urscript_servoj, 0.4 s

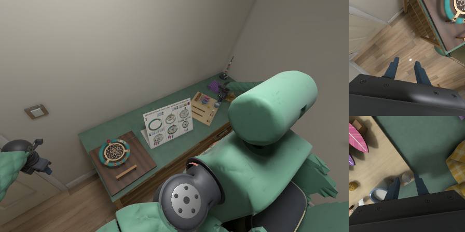R joints 51 76 -89 66 98 -52 -14, 587 -881 30, 0 0 -100, 2 -100 0, 38. L joints 100 87 -117 113 83 -73 -21, 585 592 287, 0 0 -100, -75 -66 0, 42. Torso joints 921. Base. Camera 62 371 1130, 43 -49 -76, -61 -78 16
servoj([0.8896, 1.3243, -1.5606, 1.1505, 1.7098, -0.9061, -0.2392]) # right
rq_move(167) # right
servoj([1.7386, 1.5134, -2.0478, 1.9755, 1.4543, -1.2763, -0.3721]) # left
rq_move(158) # left
set_torso([0.921])
set_base([0.000, 0.000, 0.0000])

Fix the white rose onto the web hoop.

servoj([0.8849, 1.3192, -1.5606, 1.1462, 1.7043, -0.9000, -0.2350]) # right
set_base([0.000, 0.000, -0.0003])
